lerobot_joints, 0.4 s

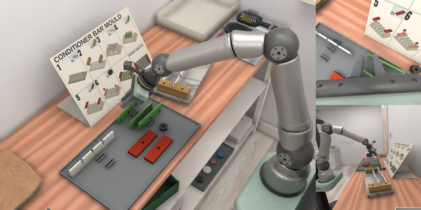R joints 13 18 32 104 7 25 -27, 611 187 131, 50 35 -79, 58 -81 0, 20. Torso joints 367. Camera -25 836 1062, 41 -55 -72, -80 -60 0
{"j1.pos": 13.4, "j2.pos": 18.1, "j3.pos": 32.2, "j4.pos": 104.0, "j5.pos": 7.5, "j6.pos": 24.8, "j7.pos": -26.9, "grip.pos": 18, "t1.pos": 367.1}

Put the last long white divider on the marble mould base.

{"j1.pos": 15.8, "j2.pos": 30.5, "j3.pos": 45.9, "j4.pos": 92.5, "j5.pos": 6.2, "j6.pos": 34.6, "j7.pos": -45.9, "grip.pos": 18, "t1.pos": 366.1}
